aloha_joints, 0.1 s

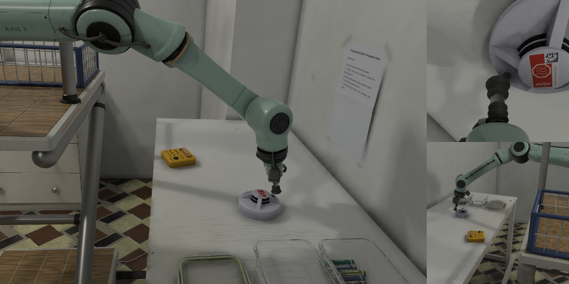R joints -77 80 32 54 -40 41 109, 303 726 38, -7 23 -97, -1 -97 -23, 40. Camera 1041 449 465, -92 14 -37, 12 99 7
[-1.352, 1.401, 0.553, 0.935, -0.692, 0.711, 1.897, 1.00]

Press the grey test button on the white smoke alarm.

[-1.361, 1.431, 0.556, 0.898, -0.696, 0.714, 1.890, 1.00]
